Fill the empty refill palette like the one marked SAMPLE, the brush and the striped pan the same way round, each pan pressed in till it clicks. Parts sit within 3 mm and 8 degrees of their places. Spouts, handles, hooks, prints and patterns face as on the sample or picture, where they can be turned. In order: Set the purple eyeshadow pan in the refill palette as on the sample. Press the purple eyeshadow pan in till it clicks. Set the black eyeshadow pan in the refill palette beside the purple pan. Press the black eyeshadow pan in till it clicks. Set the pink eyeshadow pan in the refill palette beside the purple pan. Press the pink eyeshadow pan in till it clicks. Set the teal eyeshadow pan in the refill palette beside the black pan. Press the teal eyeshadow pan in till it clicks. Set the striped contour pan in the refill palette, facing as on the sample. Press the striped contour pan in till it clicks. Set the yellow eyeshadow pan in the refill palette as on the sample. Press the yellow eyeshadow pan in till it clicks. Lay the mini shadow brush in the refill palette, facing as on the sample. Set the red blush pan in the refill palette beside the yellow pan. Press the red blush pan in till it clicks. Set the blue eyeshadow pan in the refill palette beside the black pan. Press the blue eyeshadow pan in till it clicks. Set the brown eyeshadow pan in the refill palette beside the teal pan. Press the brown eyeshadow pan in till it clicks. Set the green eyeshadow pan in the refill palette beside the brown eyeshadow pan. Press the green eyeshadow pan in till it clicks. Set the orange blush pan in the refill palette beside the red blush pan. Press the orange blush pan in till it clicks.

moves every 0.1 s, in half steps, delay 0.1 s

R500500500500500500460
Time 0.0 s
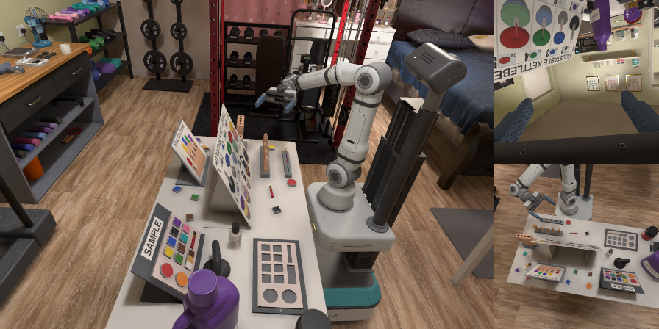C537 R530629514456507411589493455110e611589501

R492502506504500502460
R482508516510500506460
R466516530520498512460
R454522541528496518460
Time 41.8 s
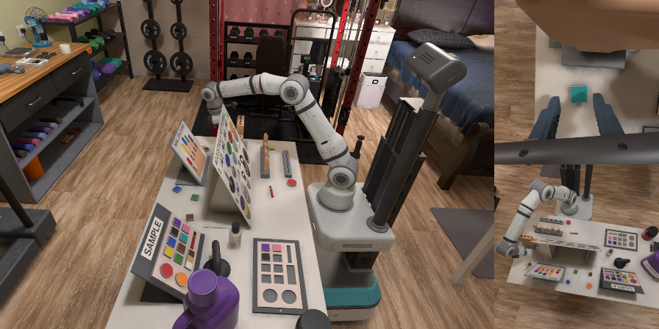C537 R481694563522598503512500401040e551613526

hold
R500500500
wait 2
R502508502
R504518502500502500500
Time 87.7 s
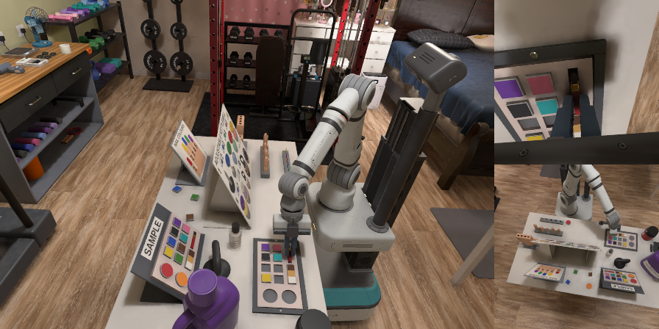C537 R545699401505595470600494498008e592594479

R498504506
R500504504
hold
hold
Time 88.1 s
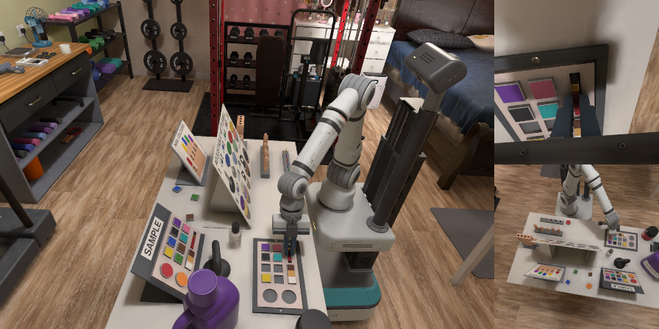C537 R544700402505595470600494498008e592594479

hold
R500500500500500500507
hold
hold
hold
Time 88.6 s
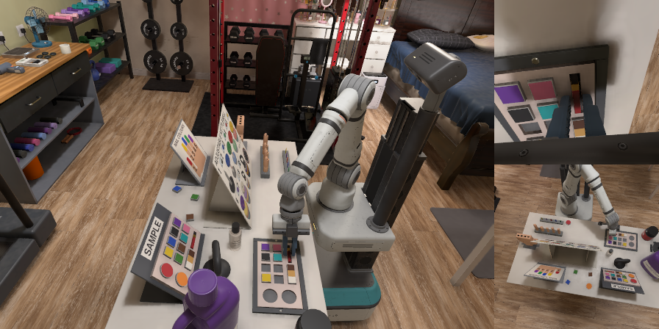C537 R544700402505595470600494498015e592594479

R502492504
R502478508
R504462524
R507456546
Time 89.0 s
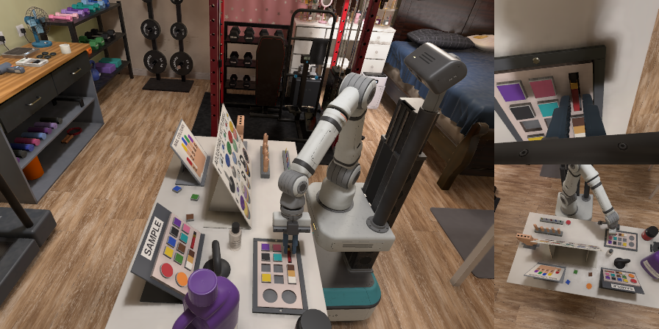C537 R545696404505595470600494498015e594593482

R509460576508502500539
R509472602520508500500
R509488620534512500500
R514496626542516499500
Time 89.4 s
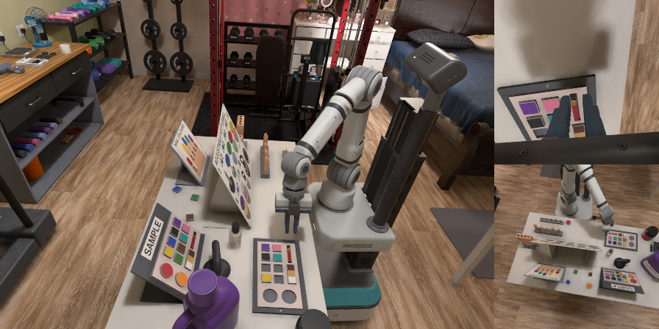C537 R547690420504597478600495494019e601590491

R516500628546518499500
R518502630548520497500
R518502630550520493500
R520500630550520491500
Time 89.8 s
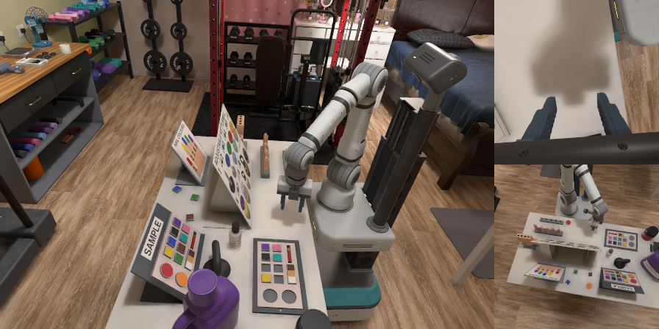C537 R550691446504600508598497480054e607590498

R522500628548518491500
R524500628544518491500
R521502622538514492500
R521504612526510494500
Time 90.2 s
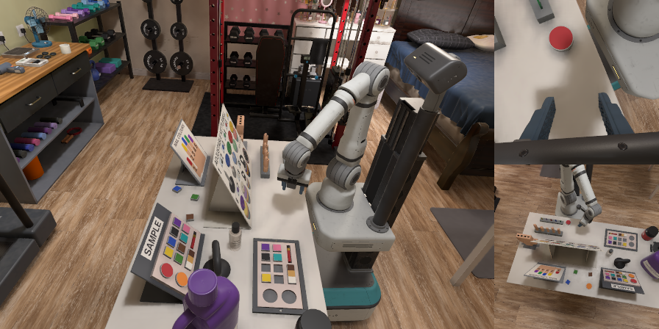C537 R555691475514591539594500466054e610589500

R517510596516506496500
R513516578
R507518556
R502516538
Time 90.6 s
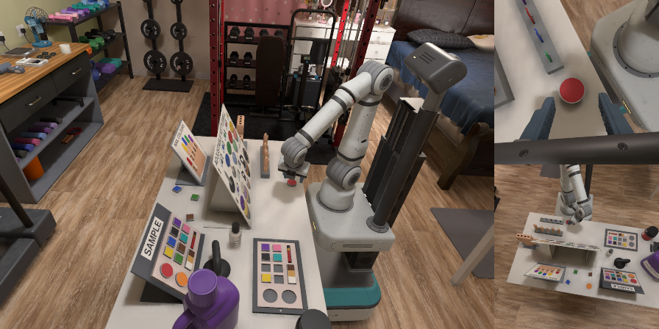C537 R558693490517588545593500463054e614589503

R500512520
hold
hold
R500500500
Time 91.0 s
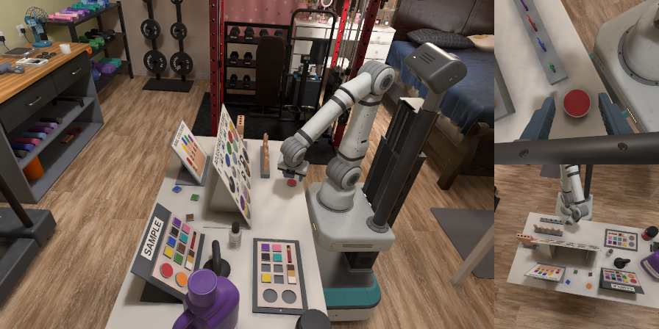C537 R558695494517588545593501463054e615589503

hold
R500504502
R502514504
R504522506
R504524506
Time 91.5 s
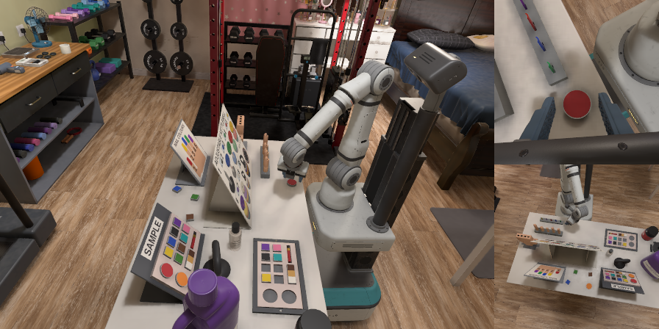C537 R558697494517588545593501463054e614589503

R502522504
R502516502
R500508500500500500482
R498502500
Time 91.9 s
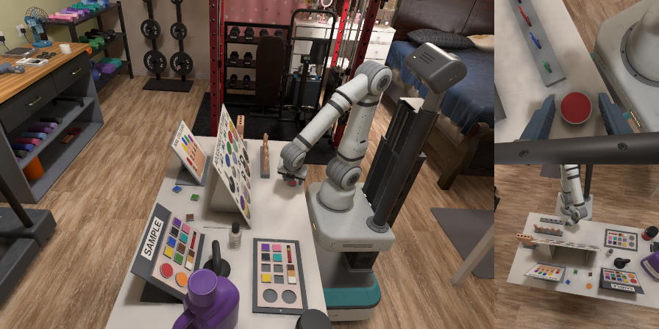C537 R559701495517588545593501463054e612589502

hold
R496500500
hold
hold
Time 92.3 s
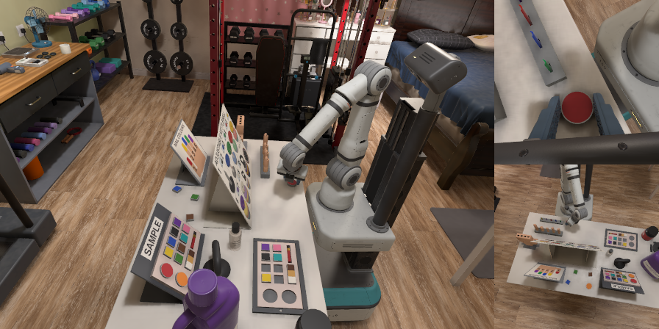C537 R558701495517588545593501463040e611589501

hold
R498484494500494500495
R496468486500486498500
R494452470498478498500
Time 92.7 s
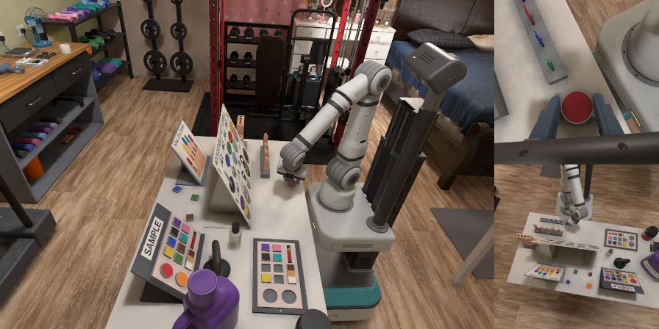C537 R558699494516588546594501466040e612589501

R487446454498470498500
R481446430498460500500
R477452410498452498500
R475464398498446498500
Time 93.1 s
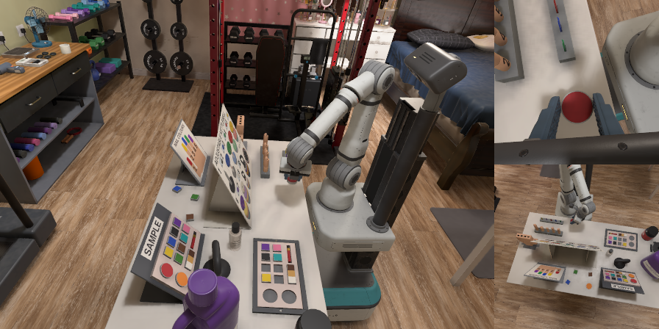C537 R554687480503588547600499494040e614590504

R475476396498444498500
R477488396498444498500
R477494396498446498500
R477498398500446498500
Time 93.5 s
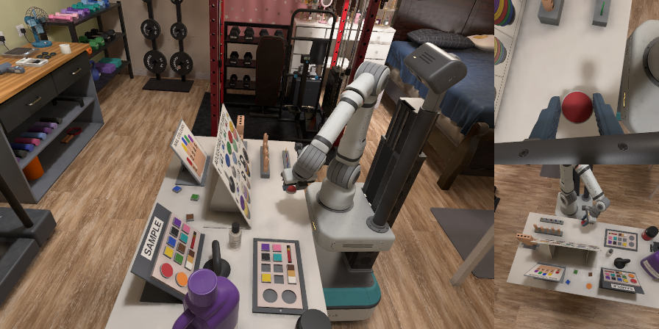C537 R550684462488588545596498529040e610589500

R479498400500444498500
R479500402498444498500
R481502402498444496500
R479504402498444496500
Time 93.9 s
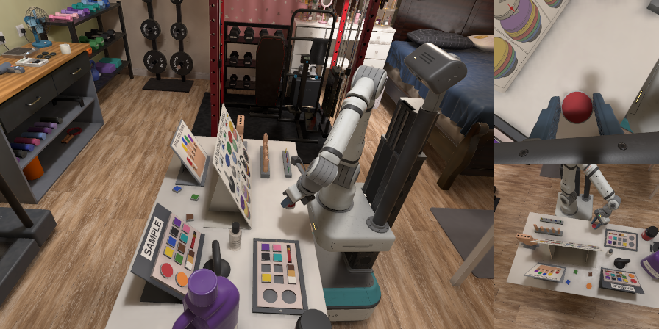C537 R545683439472589536574496567040e604590489

R479504402500444498500
R481502404500444498500
R481502402500444498500
R479504402498446498500
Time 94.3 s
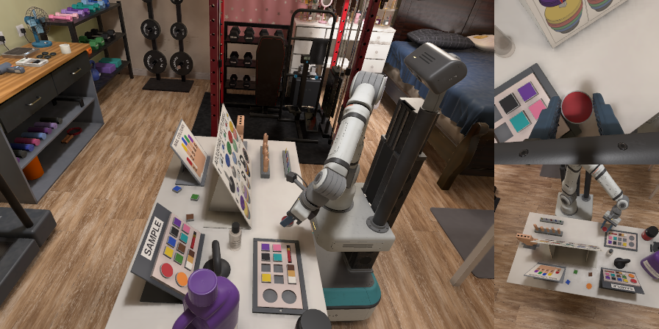C537 R542684421462589525546495588040e602592483

R479506400498446498500
R479508398500444498500
R477510396500444498500
R475514394500444498500
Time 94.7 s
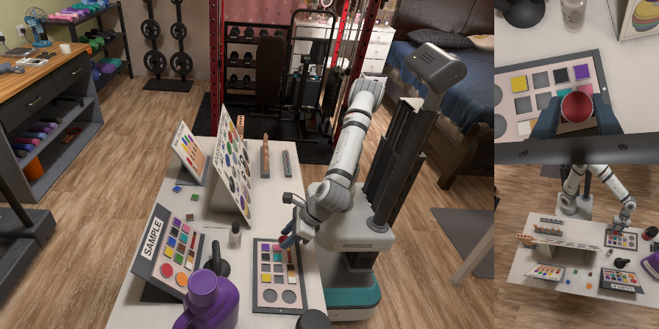C537 R537685400457590509509494599040e598594473

R473520394500446498500
R473526400500448500500
R473532408500454500500
R475534426500462500500
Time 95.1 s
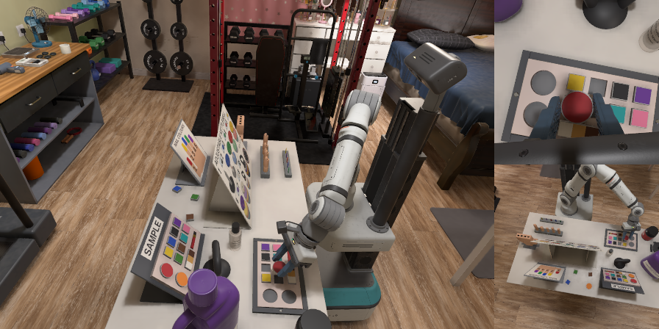C537 R532690379457590494471493596040e593599462

R477534442500472500500
R484526464500480500500
R488518478500488500500
R494508490500494500500
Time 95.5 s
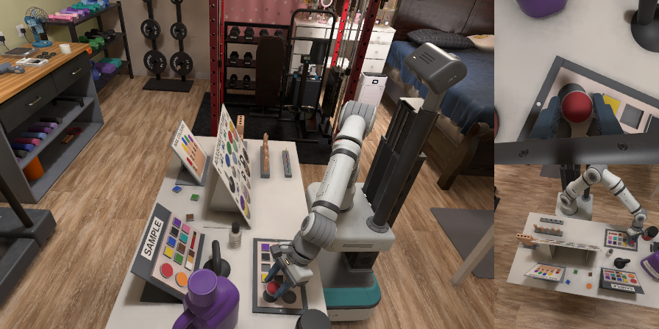C537 R528696368460590486454493588040e588605453

R498502496
hold
hold
R500506498500500498500
R498510496
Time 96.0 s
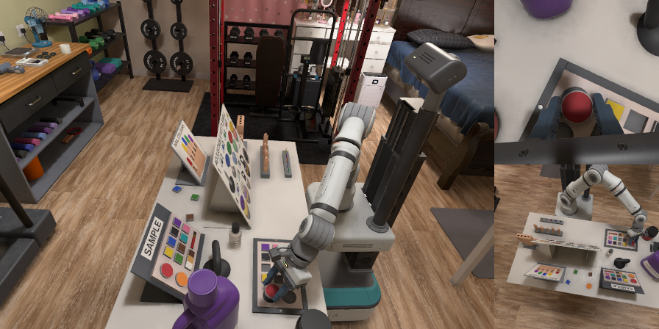C537 R527697367460590486452493588040e588605452

R494512496
R492510496
R494508494
R498504492
